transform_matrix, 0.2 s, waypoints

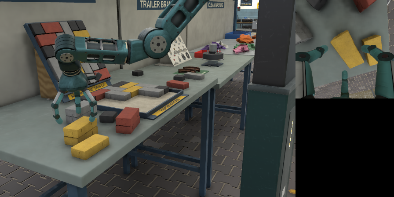R 421 343 82, 0 0 -100, -69 72 0, 98, tips 0 -58 152, 50 29 152, -50 29 152. Base. Camera -312 928 414, 57 -77 -29, -81 -59 -2
matrix: -0.721 -0.693 -0.002 0.421 -0.693 0.721 0.002 0.343 0.000 0.003 -1.000 0.082; gripper: 0.098; thumb: 0.000 -0.058 0.152; index: 0.050 0.029 0.152; middle: -0.050 0.029 0.152
base: 0.000 0.000 0.000

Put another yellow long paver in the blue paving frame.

matrix: -0.718 -0.696 -0.002 0.420 -0.696 0.718 0.002 0.344 0.000 0.002 -1.000 0.066; gripper: 0.086; thumb: 0.000 -0.050 0.152; index: 0.042 0.024 0.152; middle: -0.042 0.024 0.152
